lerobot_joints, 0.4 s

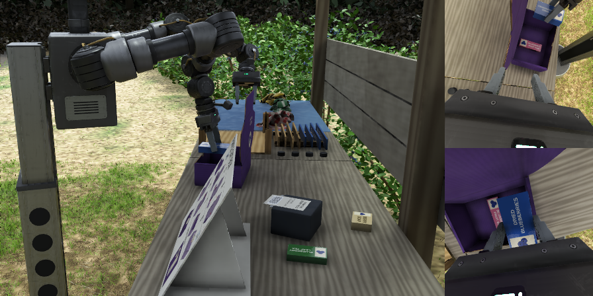R joints 106 5 -116 115 -71 -6 49, 474 -93 140, 23 -11 -97, -52 -86 -3, 57. L joints 108 9 -141 49 -24 73 -130, 670 128 251, -23 -51 -83, -90 43 -2, 55. Torso joints 786. Base. Camera -17 -1575 562, 32 91 -27, 95 -33 1
{"right_j1.pos": 106.1, "right_j2.pos": 5.4, "right_j3.pos": -115.7, "right_j4.pos": 115.2, "right_j5.pos": -71.4, "right_j6.pos": -6.3, "right_j7.pos": 48.8, "right_grip.pos": 52, "left_j1.pos": 107.8, "left_j2.pos": 9.2, "left_j3.pos": -141.1, "left_j4.pos": 48.6, "left_j5.pos": -24.3, "left_j6.pos": 73.1, "left_j7.pos": -129.5, "left_grip.pos": 50, "t1.pos": 786.2, "forward.pos": 0.0, "left.pos": 0.0, "turn_left.pos": 0.0}

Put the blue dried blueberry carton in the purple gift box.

{"right_j1.pos": 103.4, "right_j2.pos": 2.6, "right_j3.pos": -117.4, "right_j4.pos": 108.4, "right_j5.pos": -71.2, "right_j6.pos": -6.4, "right_j7.pos": 43.6, "right_grip.pos": 50, "left_j1.pos": 107.7, "left_j2.pos": 9.2, "left_j3.pos": -141.1, "left_j4.pos": 48.6, "left_j5.pos": -24.2, "left_j6.pos": 73.2, "left_j7.pos": -129.5, "left_grip.pos": 50, "t1.pos": 786.3, "forward.pos": 0.2, "left.pos": 0.0, "turn_left.pos": 0.0}
